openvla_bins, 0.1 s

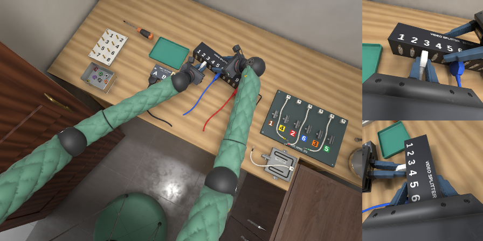R 193 -283 1039, -56 -29 78, 65 -73 20, 72. L 106 -272 1052, 56 -50 66, 76 63 -16, 14. Camera 977, 1 -26 -97

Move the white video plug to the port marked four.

128 128 128 128 128 128 143 127 130 128 128 128 128 0
